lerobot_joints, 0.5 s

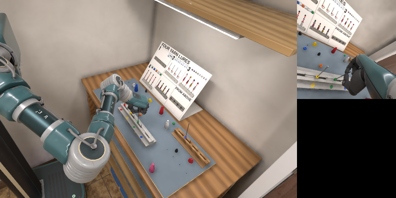R joints 56 54 -75 120 25 -80 79, 526 -165 123, 9 -4 -99, 98 -20 10, 0, tips 17 37 106, 19 50 108, 7 45 63, -10 42 56, -22 41 51. Torso joints 737. Camera 239 -706 750, 39 65 -66, 89 -44 10
{"j1.pos": 56.4, "j2.pos": 53.6, "j3.pos": -74.8, "j4.pos": 120.0, "j5.pos": 24.8, "j6.pos": -80.4, "j7.pos": 79.2, "grip.pos": 0, "thumb_x.pos": 17.3, "thumb_y.pos": 37.1, "thumb_z.pos": 106.3, "index_x.pos": 19.3, "index_y.pos": 50.3, "index_z.pos": 107.6, "middle_x.pos": 6.9, "middle_y.pos": 44.9, "middle_z.pos": 63.0, "ring_x.pos": -9.6, "ring_y.pos": 42.0, "ring_z.pos": 56.0, "little_x.pos": -21.9, "little_y.pos": 41.5, "little_z.pos": 50.8, "t1.pos": 737.5}

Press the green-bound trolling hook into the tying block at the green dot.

{"j1.pos": 55.8, "j2.pos": 53.5, "j3.pos": -75.0, "j4.pos": 119.3, "j5.pos": 24.1, "j6.pos": -79.5, "j7.pos": 79.4, "grip.pos": 0, "thumb_x.pos": 17.9, "thumb_y.pos": 42.4, "thumb_z.pos": 103.7, "index_x.pos": 20.3, "index_y.pos": 44.8, "index_z.pos": 104.1, "middle_x.pos": 6.9, "middle_y.pos": 44.9, "middle_z.pos": 62.9, "ring_x.pos": -9.8, "ring_y.pos": 41.5, "ring_z.pos": 56.7, "little_x.pos": -21.6, "little_y.pos": 41.5, "little_z.pos": 50.7, "t1.pos": 737.3}
